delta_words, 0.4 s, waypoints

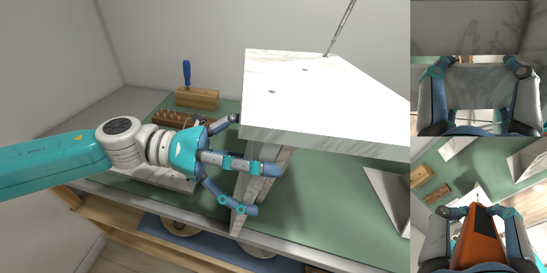R 225 -90 306, -2 100 0, -3 0 -100, 38, tips 0 -28 121, 26 0 122, 0 23 122, -26 0 122. L 74 177 145, 98 -1 -21, 13 -72 68, 117, tips 0 62 124, 59 0 124, 0 -68 123, -66 0 124. Base. Head 16 41. Camera 383, 0 66 75, 100 0 0

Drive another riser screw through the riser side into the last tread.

R down 26 close 15t500536475i453501455m500454456r547501457 L right 0 tipleft 1 close 15t500448492i428506472m504556498r566512490 B500500500 E499500
